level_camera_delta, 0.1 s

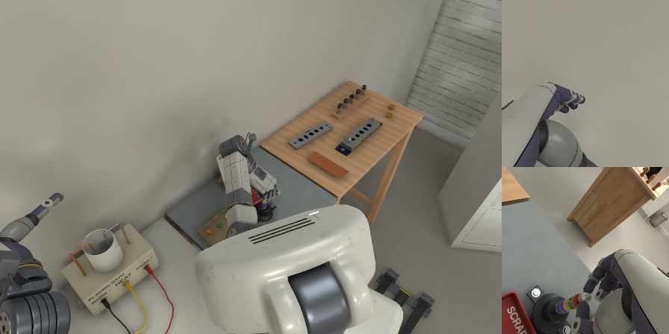R 49 986 797, 0 100 0, 91 0 -42, 5, tips 18 32 107, 18 60 108, 6 43 74, -10 40 66, -21 39 60. L -386 477 387, 3 3 100, 99 16 -3, 96, tips 15 12 123, 21 -106 124, 4 -106 125, -13 -107 122, -28 -104 102. Base. Camera 1098, 0 73 69, 100 0 0

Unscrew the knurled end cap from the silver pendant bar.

R500500500500500500499t500501498i500498498m500500499r500500500l500501499 L500500500
